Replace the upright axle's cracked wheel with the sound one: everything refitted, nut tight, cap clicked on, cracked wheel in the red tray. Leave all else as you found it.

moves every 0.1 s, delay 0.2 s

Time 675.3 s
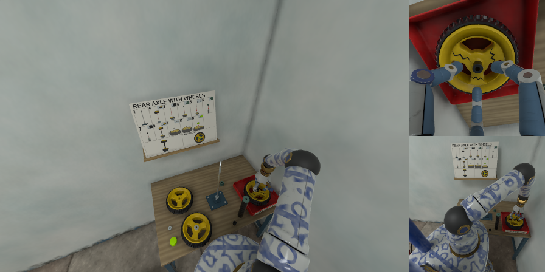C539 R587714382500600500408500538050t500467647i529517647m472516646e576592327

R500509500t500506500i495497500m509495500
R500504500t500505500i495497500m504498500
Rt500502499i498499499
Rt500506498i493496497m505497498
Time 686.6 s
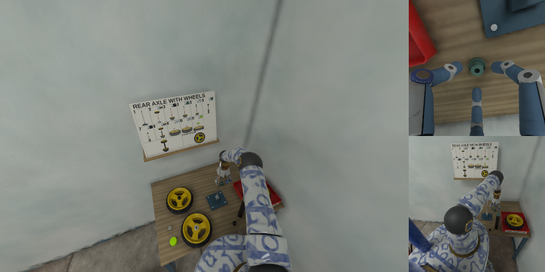C539 R529726402500600500408500538050t500467647i528516647m471517647e540610342

R500503500t500504499i495497498m505497498
Rt500502500i498499500m502499500
Rt500502499i499499499m502499499
Rt500505498i495497498m505497498
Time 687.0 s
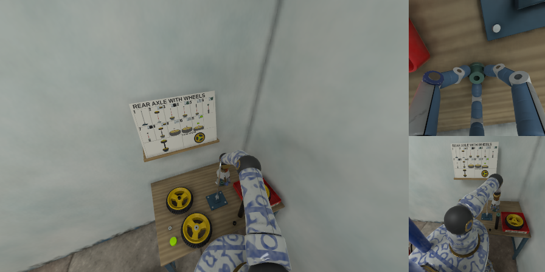C539 R529730402500600500408499538025t500480647i518510647m481510647e540614342

Rt500502500i499499500m501500500
Rt500501500i499499500m501499500
Rt500504499i494497498m506497498
Rt500508496i489494495m511494495
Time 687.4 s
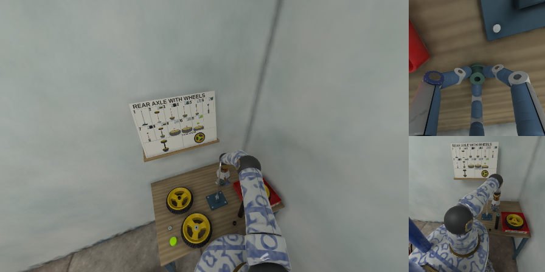C539 R529730402500600501408499538021t500482646i517509646m483509646e540614342

Rt500509496i489494494m511494494
R500499500
R500495500t500507497
R500490500
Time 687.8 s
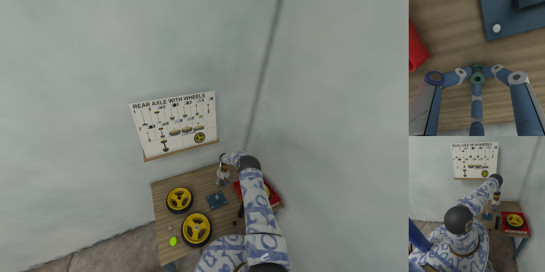C539 R529730402500600501408499538020t500483646i516509646m484509646e540614342

R500481500
R500472499499498500500
R498460499499496500500
R496452498500496500500
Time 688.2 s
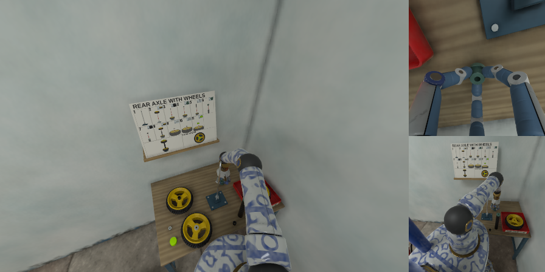C539 R529726402500600501408499538019t500483646i515509645m485509645e540610342

R494448497500495500500
R493448495499495500500
R492447495499495500500
R492447495499495500500
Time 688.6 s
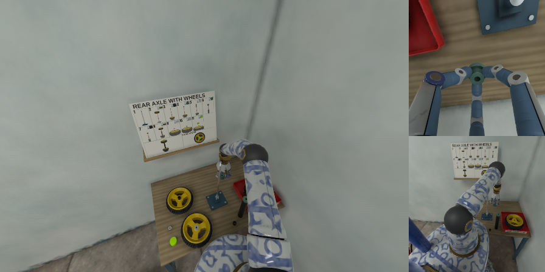C539 R527707401500600501405499532019t500483646i515509645m485509645e541594339

R492447496499495500500
R492448496499495500500
R492448495499495500500
R490448494499495500500
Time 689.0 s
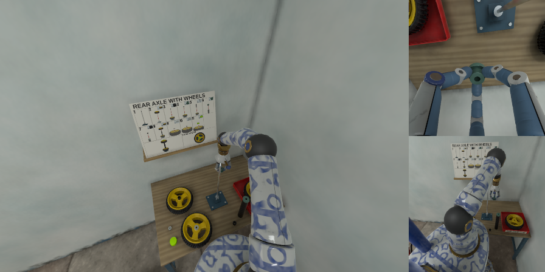C539 R524684399500600501403500525019t500483646i515509645m485509645e541578332

R484451493499495500500
R476459490499495500500
R465473486500495500500
R456489483500496500500
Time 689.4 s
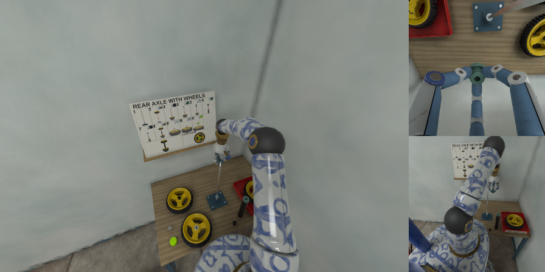C539 R519662397500600501402500518019t500483646i515509645m485509645e540567325

R453504481499496500500m509494495
R455516482499495500500
R459526483500495501500e485508506
R462533483500495501500
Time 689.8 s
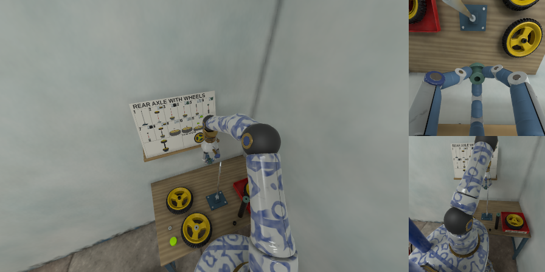C539 R501656389500600500401500511019t500483646i515509645m485509645e532562321

R465535484500495500500
R466536484500495500500
R466537484500495501500
R466537484500495501500
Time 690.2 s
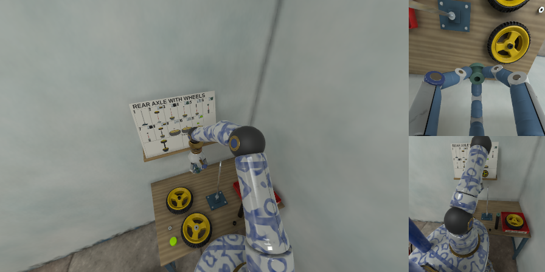C539 R485669382500600500400500504019t500483646i515509645m485508645e524566324

R466536484501495500500
R466536484501495500500t500508496i491494495
R467537484500495500500
R470539486500495501500
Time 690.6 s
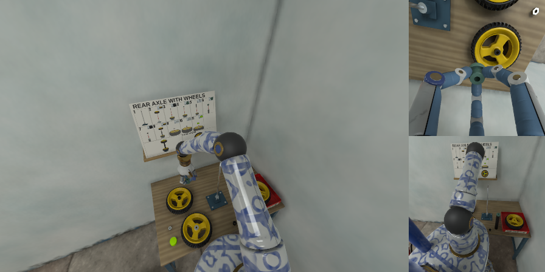C539 R470686375500600500400500496019t500483646i515509645m485508645e514575328

R479539490501496501500
R489537494501497500500
R496529498500498500500
R499520499500499501500
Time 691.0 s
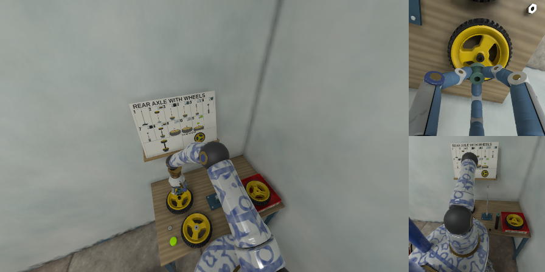C539 R457703369500600500401500489019t500483646i515509645m485508645e504586330

R500510500
hold
hold
hold
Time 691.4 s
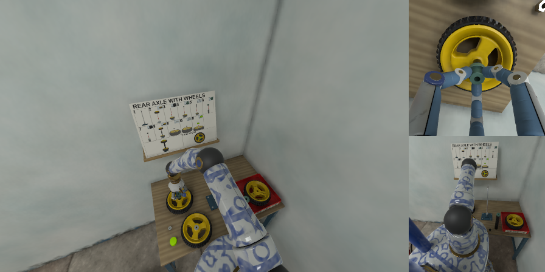C539 R456712369500600500401500487019t500483646i515509645m485508645e501593332

hold
R501504500
R501508500
R501508500
R500506500
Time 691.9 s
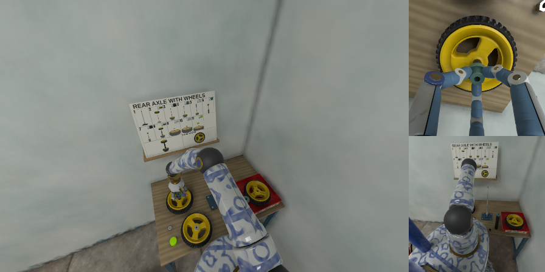C539 R456713369500600500401500487019t500483646i515509645m485508645e501594332

R500503500
hold
Ri492493496m509495496
hold
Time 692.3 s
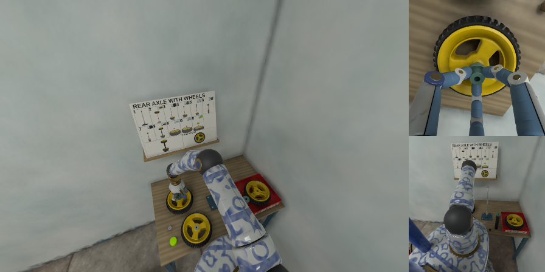C539 R456716369500600500401500487019t500483646i515509645m485508645e501596332

Rt500506497i494495497m507496497
R500499500t500502499i497499499m502498499
R500498500t500499500i500501500m499500500
Rt500499500i501501500
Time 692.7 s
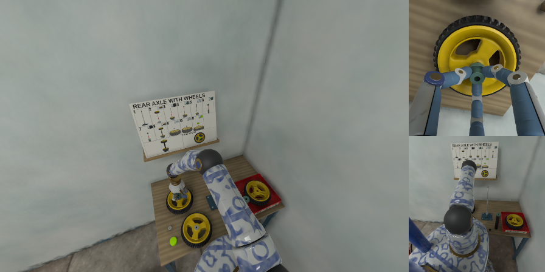C539 R456716369500600500401500487019t500483646i516508645m485509645e501596332

Rt500498500i501501500m498501500
Rt500498500i502501500
R500499500t500494500i505503500m495503500
R500496500t500488500i510506500m490506500
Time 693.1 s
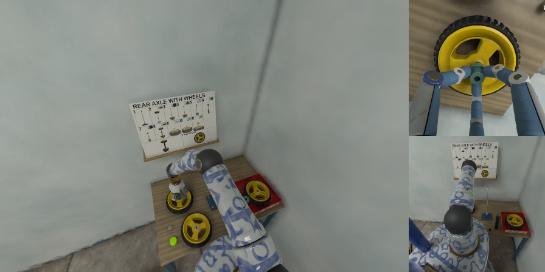C539 R456715369500600500401500487023t500481646i517510646m483509646e501595332

R500492500500499499500t500483501i515509501m485509501
R500486500t500481501i517510501m483510501
R500481500501498499500t500481501i518510501m482511501
R499479499501494496500t500485500i514508500m486508500
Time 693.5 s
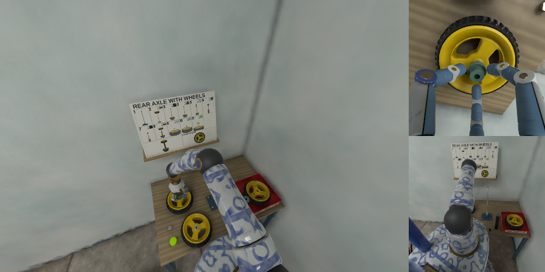C539 R456713369500600500401500487044t500469646i526515646m474514646e501594332

R496479497501490494500
R489482492501488492500m496503500
R484488487502487491500
R479502484504485490500
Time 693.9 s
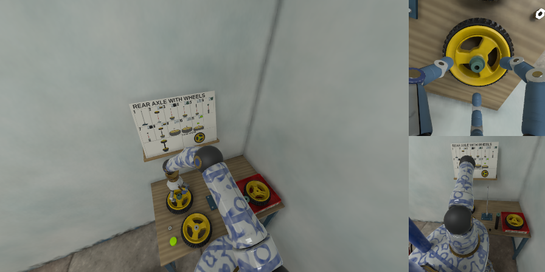C539 R456706369504600501402504480082t500450647i542524647m458524647e499589329

R477516482505483489500
R477524482505482489500
R479524483506483490500
R484519487505487492500
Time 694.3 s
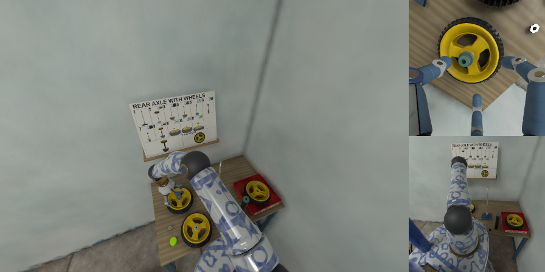C539 R449704363516598508410518461087t500448647i545526647m455526647e487591323

R489513491504491495500
R494506496502495498500
hold
hold
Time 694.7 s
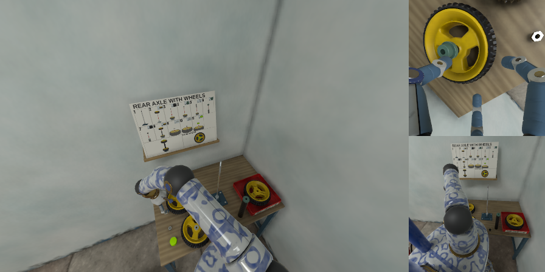C539 R441714357527594520425534443087t500448647i545526647m455526647e476599316

R500510500t500503500i497499500m502498500
R499521500501501500500t500505500i496498500m504497500
R499526500501502500500t500505500i496498500
R499525500t500505500i496497500m504498500
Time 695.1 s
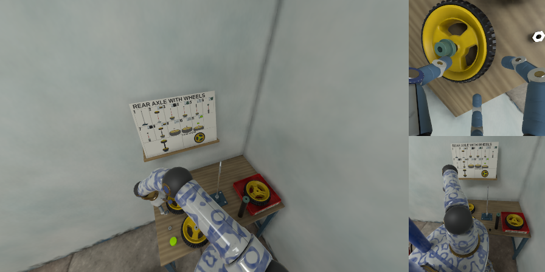C539 R440714357527594521426534442087t500448647i545526647m455526647e475601316

R500522500t500505500i496497500m504498500
R500518500t500505500i496497500m504498500
R500510500t500505500i496498500m505497500
R501504500t500505500i496498500m505497500
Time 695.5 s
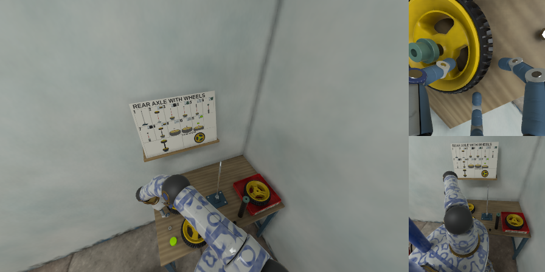C539 R440726357528594521425535444075t500455647i540523647m460523647e473611315

Rt500505500i495498500m505497500
Rt500505500i496498500m505497500
Rt500505500i496498500m505497500
Rt500505500i496497500m505497500
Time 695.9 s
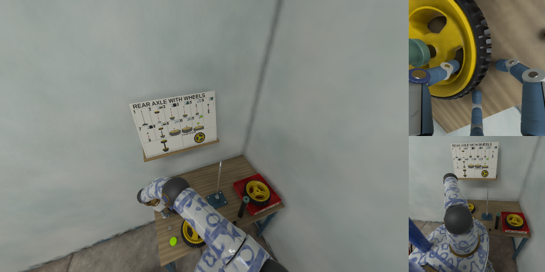C539 R440729357528594521425535444065t500460647i536520647m465520647e473613315

Rt500505500i496497500m505497500
Rt500505500i496497500m505497500
Rt500505500i495498500m505497500
Rt500500499i495498500m505497500
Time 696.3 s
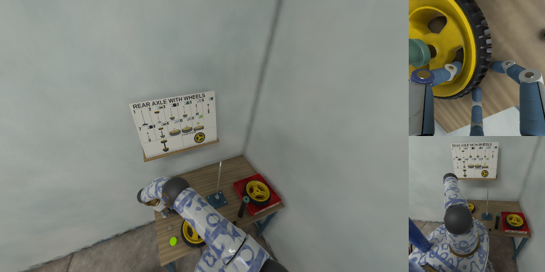C539 R440729357527594521425535444051t500467647i530517647m471517647e473613315

Rt500499500i495498500m501499500
Ri496497500
Ri496497500m500500499
Rt500505499i496497499m507496498
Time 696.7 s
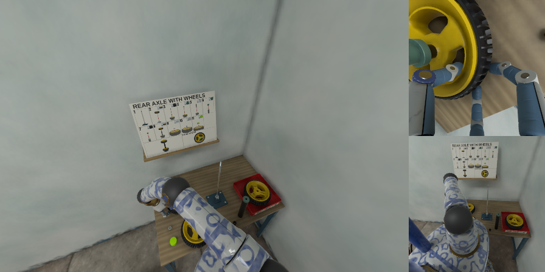C539 R440729357527594521425535444044t500468647i525515647m475515647e473613315

Rt500512496i489493495m514492494
Rt500517494i482489491m520488491
Rt500518493i482488490m518488491
Rt500519493i485488492m514487493
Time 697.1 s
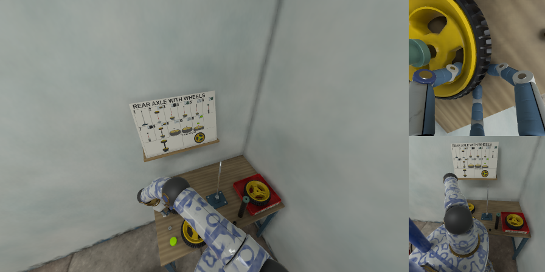C539 R440729357527594521425535444037t500469647i521513646m480514645e473613315

R500498500i489488494m510487494
R500494500t500518493i490487494m509486494
R500490500t500513495i497490497m502489497
R500487500i498489497m502488497
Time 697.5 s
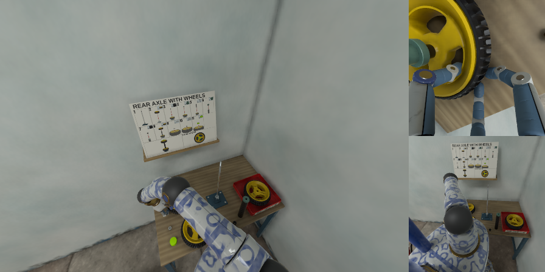C539 R440729357527594521425534444032t500469647i516513644m484513645e473613316

R500483500500501499500t500515495
R500477500t500519493i496488496m504488496
R502474500500502499500t500520493i494487495m506486495
R503471502500502500500t500521492i493486494m507485494
